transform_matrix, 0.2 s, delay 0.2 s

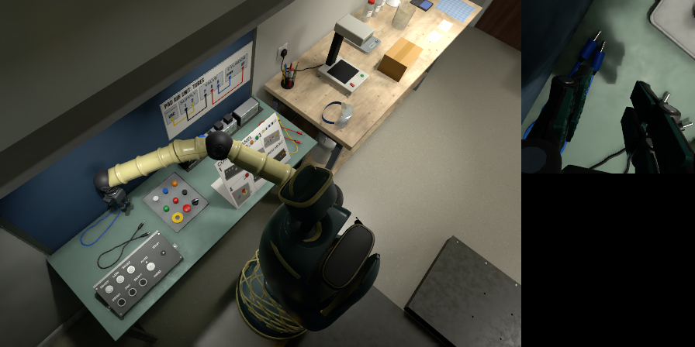R 793 337 102, 0 0 -100, -97 -26 0, 42. Base. Camera -24 521 1603, 25 -42 -87, -78 -62 8
matrix: 0.258 -0.966 -0.001 0.793 -0.966 -0.258 0.003 0.337 -0.003 0.000 -1.000 0.102; gripper: 0.042
base: 0.000 0.000 0.000

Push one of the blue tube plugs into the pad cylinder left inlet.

matrix: 0.242 -0.970 0.006 0.795 -0.970 -0.242 0.004 0.346 -0.003 -0.006 -1.000 0.097; gripper: 0.024
